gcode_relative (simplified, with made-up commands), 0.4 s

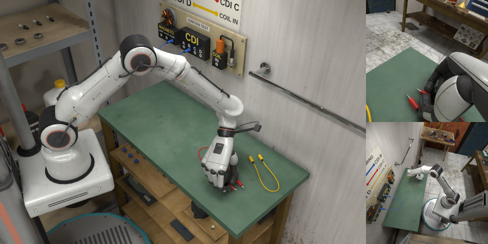R 577 -244 2, 15 -25 -96, -87 -50 0, 0, tips 24 51 155, 26 78 158, 9 61 105, -14 57 94, -30 55 84. Base. Camera 67 -999 1049, 31 71 -63, 91 -41 -2

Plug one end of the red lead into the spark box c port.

G91 G1 X0.0 Y-0.5 Z-1.7 A0.0 B0.0 C0.0 S0.5
M100 (thumb) 0.8 3.3 -1.5
M100 (index) 1.4 -4.2 -1.6
M100 (middle) 0.4 0.2 -8.0
M100 (ring) 0.2 -0.1 -5.6
M100 (little) 0.5 1.7 -6.1
